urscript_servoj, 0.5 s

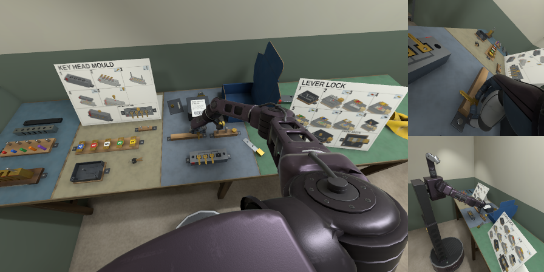R joints 52 35 -79 56 110 -47 -76, 525 -155 20, 0 0 -100, 26 97 0, 6, tips 14 26 90, 15 53 91, 6 36 62, -8 33 55, -18 33 50. Torso joints 792. Base. Head -21 58. Camera 115 -27 677, 49 -19 -85, -36 -93 0
servoj([0.9157, 0.6040, -1.3749, 0.9718, 1.9233, -0.8218, -1.3250])
rq_move(236)
set_thumb([0.014, 0.026, 0.090])
set_index([0.015, 0.053, 0.091])
set_middle([0.006, 0.036, 0.062])
set_ring([-0.008, 0.033, 0.055])
set_little([-0.018, 0.033, 0.050])
set_torso([0.792])
set_base([0.000, 0.000, 0.0000])
set_head([-0.3727, 1.0098])

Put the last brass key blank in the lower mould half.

servoj([0.9148, 0.6037, -1.3748, 0.9702, 1.9232, -0.8216, -1.3263])
rq_move(255)
set_thumb([0.015, 0.028, 0.089])
set_index([0.016, 0.048, 0.089])
set_middle([0.006, 0.036, 0.059])
set_ring([-0.008, 0.033, 0.052])
set_little([-0.017, 0.033, 0.048])
set_head([-0.3718, 1.0074])
